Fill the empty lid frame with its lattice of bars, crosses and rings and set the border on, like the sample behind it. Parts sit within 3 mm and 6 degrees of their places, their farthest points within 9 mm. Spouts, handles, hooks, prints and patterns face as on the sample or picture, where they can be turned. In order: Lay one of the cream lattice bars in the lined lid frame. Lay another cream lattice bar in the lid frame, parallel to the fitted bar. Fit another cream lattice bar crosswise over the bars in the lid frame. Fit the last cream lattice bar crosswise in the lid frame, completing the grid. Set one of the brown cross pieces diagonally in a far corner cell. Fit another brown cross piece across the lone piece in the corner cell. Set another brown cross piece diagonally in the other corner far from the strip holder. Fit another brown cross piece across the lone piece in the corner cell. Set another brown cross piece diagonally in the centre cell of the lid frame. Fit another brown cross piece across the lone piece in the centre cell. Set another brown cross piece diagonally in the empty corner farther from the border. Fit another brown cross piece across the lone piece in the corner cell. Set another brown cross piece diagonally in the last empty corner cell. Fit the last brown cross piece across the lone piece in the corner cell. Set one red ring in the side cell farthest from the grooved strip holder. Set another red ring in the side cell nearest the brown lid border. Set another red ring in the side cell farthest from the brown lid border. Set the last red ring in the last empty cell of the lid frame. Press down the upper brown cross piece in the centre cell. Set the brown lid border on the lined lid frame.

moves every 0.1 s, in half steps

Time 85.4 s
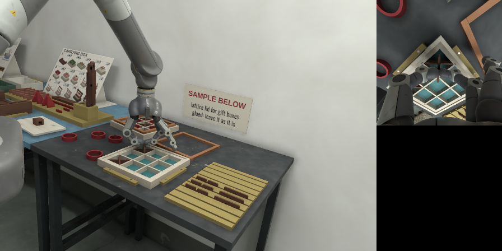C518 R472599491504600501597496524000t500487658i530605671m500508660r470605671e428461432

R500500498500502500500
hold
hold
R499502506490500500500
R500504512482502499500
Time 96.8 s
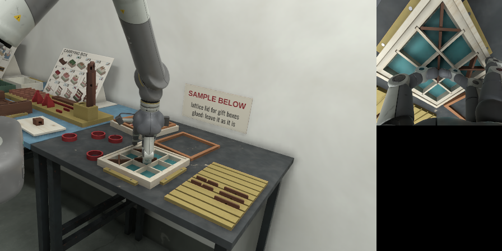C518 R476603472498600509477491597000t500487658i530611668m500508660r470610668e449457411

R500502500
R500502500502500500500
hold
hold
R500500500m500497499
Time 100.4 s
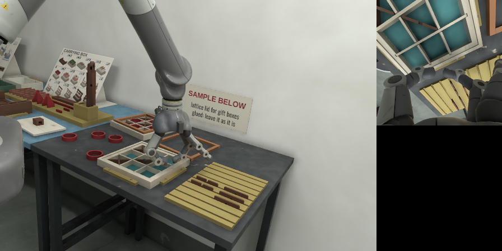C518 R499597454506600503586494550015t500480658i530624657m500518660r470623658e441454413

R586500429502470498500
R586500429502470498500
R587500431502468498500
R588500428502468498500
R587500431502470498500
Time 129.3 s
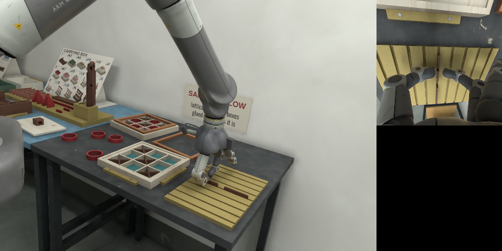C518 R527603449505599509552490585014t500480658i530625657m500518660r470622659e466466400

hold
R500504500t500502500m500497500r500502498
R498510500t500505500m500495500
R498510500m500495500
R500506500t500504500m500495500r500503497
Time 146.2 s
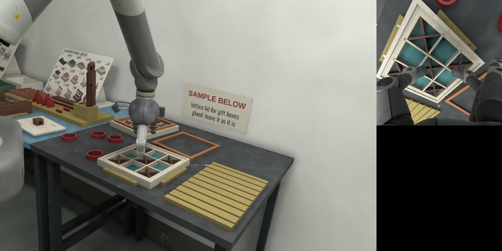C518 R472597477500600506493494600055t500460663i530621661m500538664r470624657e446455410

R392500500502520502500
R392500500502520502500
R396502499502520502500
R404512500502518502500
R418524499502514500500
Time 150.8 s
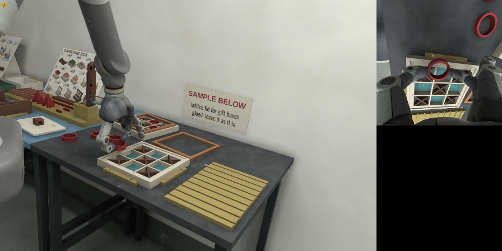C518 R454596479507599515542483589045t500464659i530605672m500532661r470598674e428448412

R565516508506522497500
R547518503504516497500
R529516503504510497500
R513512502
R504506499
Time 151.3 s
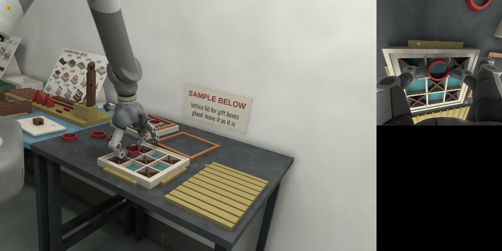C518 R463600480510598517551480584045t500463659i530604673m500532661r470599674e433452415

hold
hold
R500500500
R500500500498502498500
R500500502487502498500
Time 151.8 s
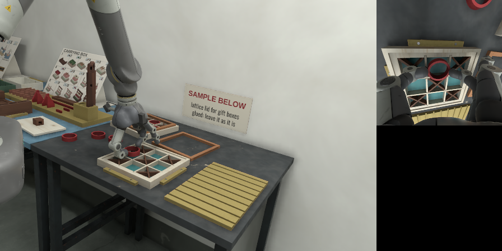C518 R463600480511598515551481584045t500463659i530604673m500532661r470599674e432452416

R498498502480502500500
R501500504482502499500
R502504502487502496500
R500504502
R497504505
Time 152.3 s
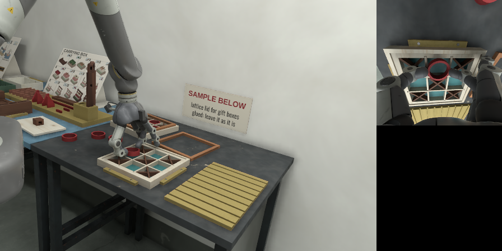C518 R463601480512599503553491585045t500463659i530604673m500532661r470599674e429454422

R498502502502498502500
R500500502505498503500
R502502500509498504500
R501506496514498508500
R501506494516500507500
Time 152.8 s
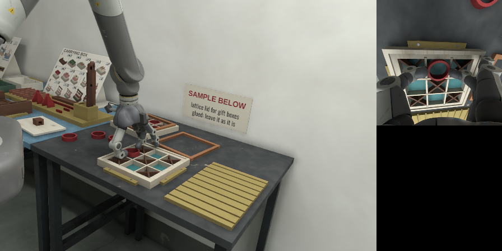C518 R463602480508599511552486585045t500463659i530604673m500532661r470599674e433454419

R501502496515500503500
R500502498509500502500
hold
hold
R500500500t500502500i500506496m500496499
R500498500t500501500i500502499m500499500
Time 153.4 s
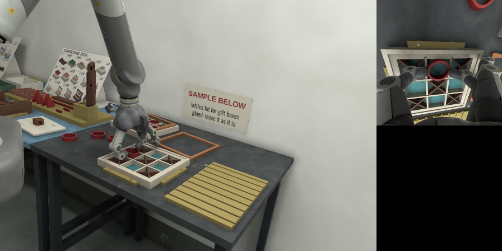C518 R463602480506598516552483584045t500464659i530604673m500532661r470599674e436453416

R502494500493500503500t500499501i500501500m500501500
R502490502485500505500t500498504m500502500
R503488504479500508500t500498504i500499500m500503500
R503488504478500510500i500501500r500502499
R503492504485500507500t500500499i500510493m500503502r500512493
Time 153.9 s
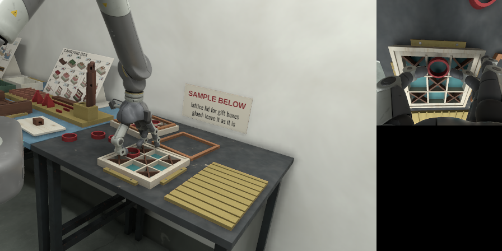C518 R464600480502600504552495585049t500461662i530604673m500534661r470599674e437456419

Ri500515489m500502501r500516490
R500500500498500500500t500501498i500513490r500518488
Ri500511491r500514490
Rt500500499i500508494r500510492
Rt500504497i500506495m500496498r500506495
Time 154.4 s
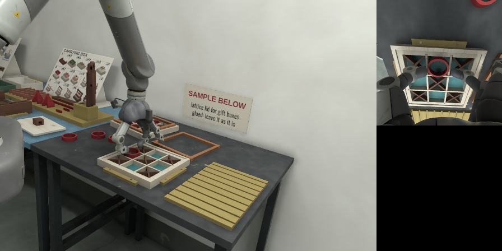C518 R464599480500600499552501585051t500462661i530622659m500536663r470622660e437457420

R498500498t500506498m500494499
Rt500501499i500499501m500497499r500499501
Rt500500499i500501499m500499499r500499500
Rt500506499m500494499r500500499
Rt500499501i500499501m500495498r500500499
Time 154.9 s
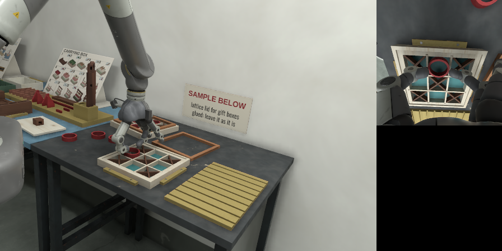C518 R464599480500600499552501585042t500466658i530624657m500531661r470623658e437456420

Rt500499500i500501500m500496500r500502499
Rt500501500
Rt500504498i500498501m500497499r500498502
Rt500504500i500499500m500498500r500499501
Rt500502499m500498499
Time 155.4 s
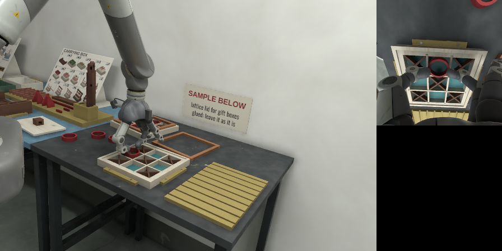C518 R464599480500600499552501585033t500469658i530620661m500526660r470622660e437456420

Rt500503499i500501499m500495498r500499500
Rt500500499i500505495m500499500r500502498
Rt500502499i500504497m500497499r500500499
R500502500t500502501i500506495m500502502
Rm500502501r500505496
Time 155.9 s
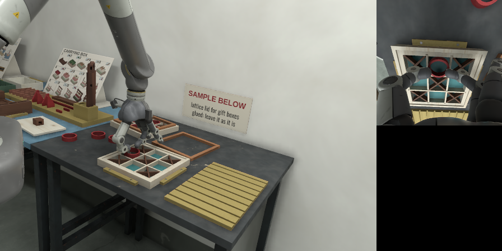C518 R464599480500600499552501585028t500471657i530622660m500523659r470619662e437457420

R500502500t500501501i500503497r500505496
R500504500
R500508500r500504496
R500512500i500503497r500502498
R500514500
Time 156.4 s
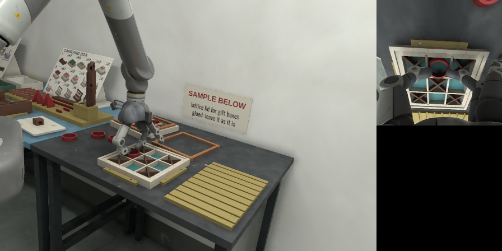C518 R464601480499600499553501585029t500472658i530622660m500525660r470624658e438457421

R500514500
R500514500m500501501
R500512500
R500510498m500502501
hold
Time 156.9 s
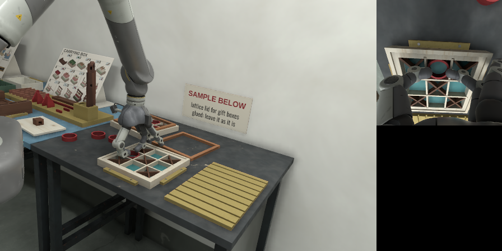C518 R464604480500600499552501585029t500472658i530622660m500525659r470624657e439459423

hold
R500500500
R500494500m500502502
R500488500
R500484498m500500501
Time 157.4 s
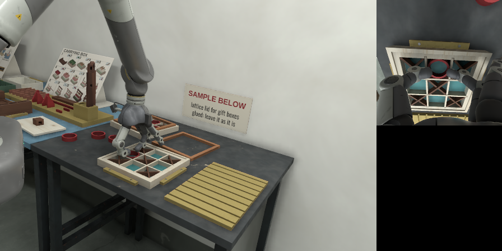C518 R464603480500600499552501585031t500472658i530622660m500526661r470624657e438458422

R500488498m500499499
hold
hold
R500496500t500496500m500504500
R500490500t500490503m500512505
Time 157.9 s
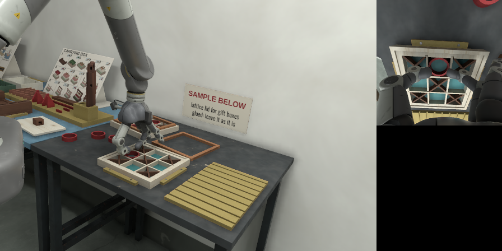C518 R464600480500600499553501585033t500471658i530622659m500528660r470624657e438457421

R498484502500502500500t500489503
R497482505500504500500
R492484510500512500500t500496501
R486490515502522500500m500501500
R478496522502534498500
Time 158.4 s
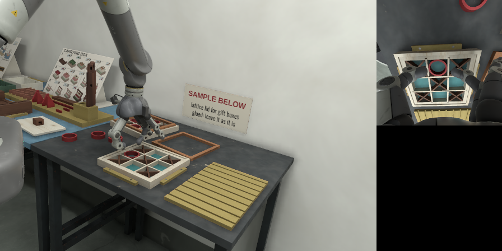C518 R461597483500600500563500578053t500461661i530622659m500537665r470624657e435455420

R471498528502544498500
R464500535502552498500t500499501
R462500538502556498500
R459500540502558498500
R459500540502560498500
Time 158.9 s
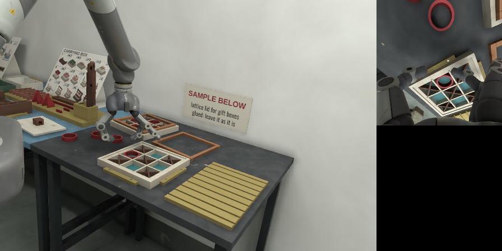C518 R452597492502600501591498541054t500461662i530622659m500537665r470624657e425457427

R459500540502560498500
R461500540502558498500
R461500540501558496500
R461500540499560496500
R459500540500560498500
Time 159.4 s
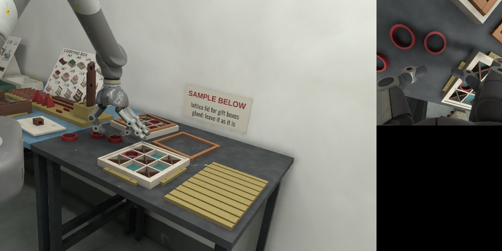C518 R440597504505600499598495479054t500460662i530622659m500537665r470624657e413460435

R461500542500558498500
R461500540499558496500
R459500540499558496500
R459500540500558498500
R463502540500558498500
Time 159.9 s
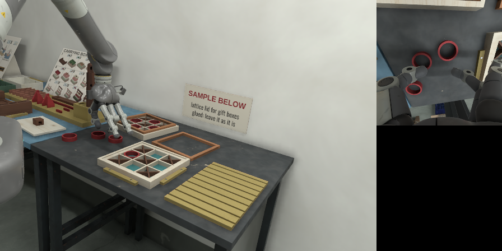C518 R429597515506600495571492430054t500460662i530622659m500537665r470624657e401467443

R466512537498552498500
R469522532498544498500
R476524525500536500500
R485520515500526500500
R491516508500514500500
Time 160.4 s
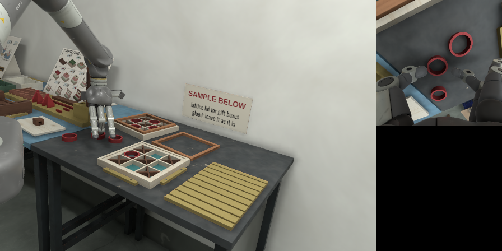C518 R422602522504600491542490410054t500460662i530622659m500537665r470624657e395476450

R495512505500506500500
R498506502
hold
hold
hold
R504504497502500500500
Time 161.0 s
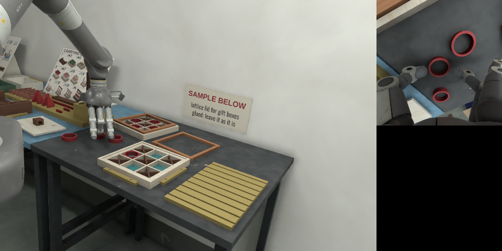C518 R422603522504600491540490409054t500460662i530622659m500537665r470624657e394478451

R506508497
R504508497
R502510500
R500508500
R500504498
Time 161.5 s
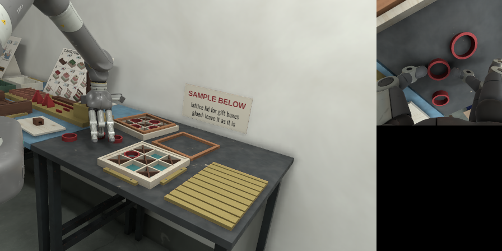C518 R422606522504600492540491409054t500460662i530622659m500537665r470624657e395478452

hold
R500500500
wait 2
Rt500503497i500503497m500496495
Rt500505495m500495495
hold
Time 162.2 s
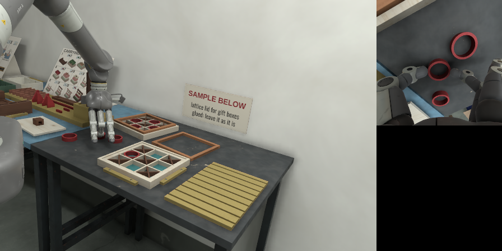C518 R422606522504600492540491409048t500463660i530622660m500534661r470624657e395478452

Rt500501499i500503497m500501500
Rt500499503i500502498m500498500r500498502
Rt500500504i500499501m500496500r500493506
Rt500501502i500497503
Rt500504497i500496503m500495498r500493506
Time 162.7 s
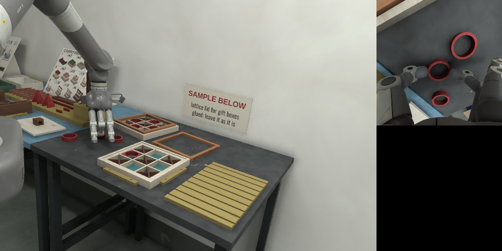C518 R422606522504600492540491409046t500463661i530619662m500533661r470619662e395478452

Rt500505495i500495504m500494497r500493506
Ri500494504m500493497r500492506
Ri500492506m500492497r500494504
Ri500493505r500496503
R500498500t500503499i500493504m500493498r500495503
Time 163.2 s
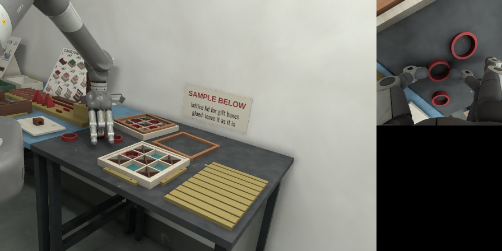C518 R422606522504600492540491409045t500464658i530610669m500533660r470610669e395478452

R500492498i500498501r500495503
R504484497i500498501r500498501
R509476494500498500500i500496502r500497501
R522470486500494500500t500503499r500497502
R538468477498490498500r500496502
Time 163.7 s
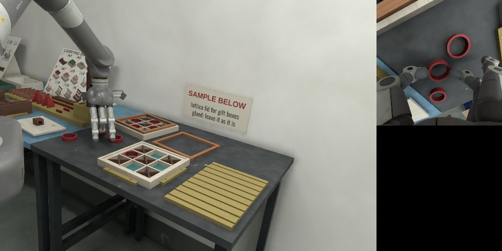C518 R425601520504600492542491410045t500464658i530603672m500533660r470604672e396475450

R559468467496484499500i500497501m500494497r500497502
R575472455496478499500t500502499i500497501r500499500
R590482446496474499500i500497501r500499500
R598494439495474497500
R602500438495472497500r500498501
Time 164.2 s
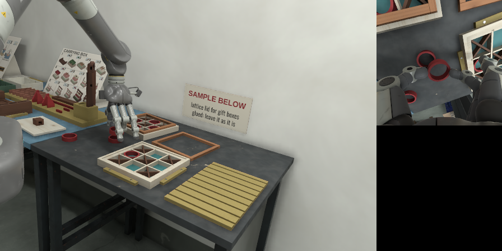C518 R446595508508599490560487421046t500463658i530599674m500532660r470601673e405468444

R600500438495472497500
R600500436495472495500
R598500439495472495500
R590504446497476494500
R577510453497480496500
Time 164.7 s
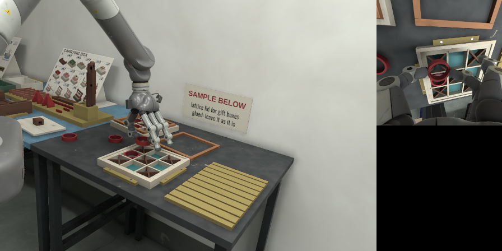C518 R471595493514598489577482438046t500463658i530599674m500532660r470600674e417464439

R558514463497484496500
R542518474499488496500
R526516485500492498500
R515512491
hold
